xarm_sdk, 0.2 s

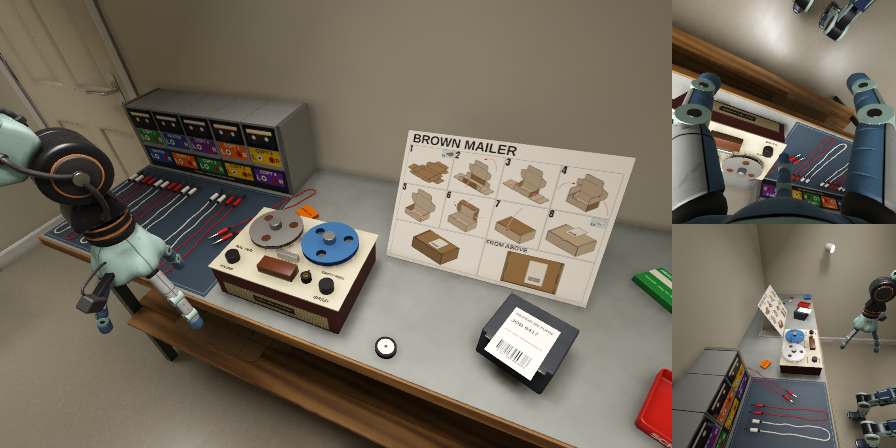R 338 -67 1020, 0 0 -100, 0 100 0, 142, tips 0 -82 147, 71 41 147, -71 41 147. Base. Camera 205 -515 1454, 62 43 -65, 50 -86 -8
arm.set_servo_cartesian([338.2, -67.1, 1019.7, -179.9, 0.1, 180.0])
arm.set_gripper_position(850)
arm.move_thumb(0.0, -81.8, 146.7)
arm.move_index(70.7, 40.8, 146.7)
arm.move_middle(-70.7, 40.7, 146.7)
base.move(0.0, 0.0, 0.0)

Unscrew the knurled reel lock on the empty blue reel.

arm.set_servo_cartesian([338.8, -68.4, 1019.3, -180.0, 0.0, 180.0])
base.move(14.0, -15.6, 0.7)
